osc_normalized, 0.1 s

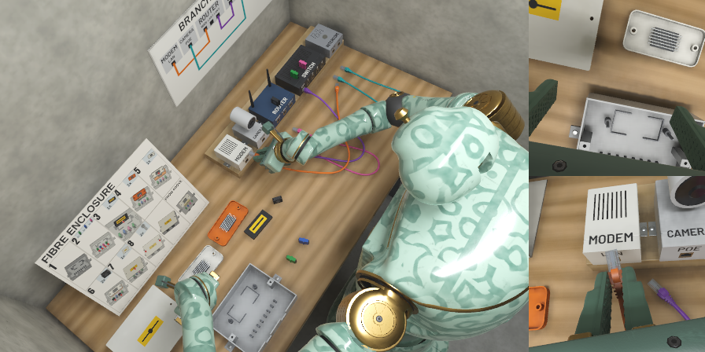R 548 -47 111, 70 12 -70, 17 -99 0, 12. L 417 385 157, 27 0 -96, 0 -100 0, 110. Base. Camera 40 399 1303, 34 -30 -89, -81 -58 -11

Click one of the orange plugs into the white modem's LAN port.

[0.000, 0.000, 0.000, 0.000, 0.000, 0.000, 1.00, 0.000, 0.000, 0.000, 0.000, 0.000, 0.000, -1.00, 0.000, 0.000, 0.000]
